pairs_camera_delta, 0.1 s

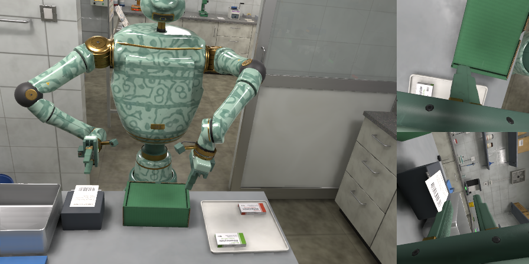R -390 119 1193, 13 47 -87, 9 -88 -46, 34. L -30 172 1100, -36 84 40, -11 -46 88, 0. Base. Camera 822, 10 -88 -46

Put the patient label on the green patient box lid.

R: position x=-2 y=+29 z=+11 rotation rx=+0.1 ry=+0.0 rz=+0.0 | L: position x=+0 y=+0 z=+0 | base forward=+0 left=+0 turn_left=+0.0
